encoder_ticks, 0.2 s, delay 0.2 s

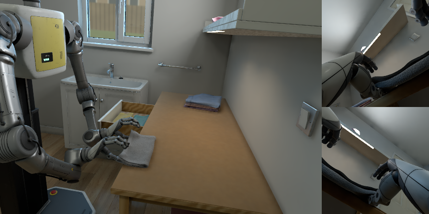R joints 22 27 -91 71 -89 -96 136, 492 -94 847, 97 5 -23, 23 1 97, 59, tips 12 13 134, 25 88 135, 7 88 135, -12 89 132. L joints 4 16 -59 69 -105 -86 126, 491 111 846, 92 27 -27, -26 -8 -96, 59, tips 12 -13 134, 25 -88 135, 6 -88 135, -12 -89 131. Torso joints 834. Base. Camera 735 -912 1363, -11 94 -33, 99 14 8
2301,2357,1011,2858,1041,961,3590,59,12,13,134,25,88,135,7,88,135,-12,89,132,2094,2226,1372,2839,856,1071,3486,59,12,-13,134,25,-88,135,6,-88,135,-12,-89,131,834,0,0,2048

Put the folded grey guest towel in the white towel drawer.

2300,2352,1011,2848,1040,961,3596,45,14,19,134,25,79,135,7,80,135,-11,80,132,2095,2223,1371,2828,855,1068,3493,45,14,-19,134,25,-80,135,6,-80,135,-12,-81,131,834,0,0,2048
